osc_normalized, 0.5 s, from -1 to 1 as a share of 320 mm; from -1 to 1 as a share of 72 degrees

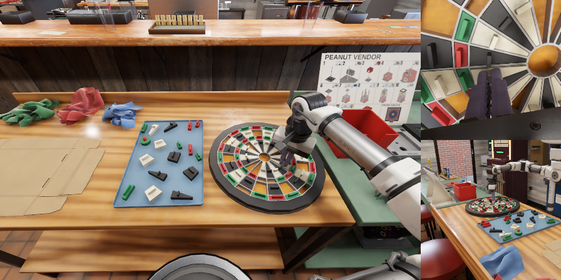R 608 -318 40, 0 -1 -100, 69 72 0, 4. Base. Camera 251 -12 526, 71 -10 -69, -14 -99 0

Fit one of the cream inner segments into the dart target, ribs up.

[0.000, -0.001, -0.015, 0.000, 0.000, 0.000, 0.68, 0.000, 0.000, 0.000]
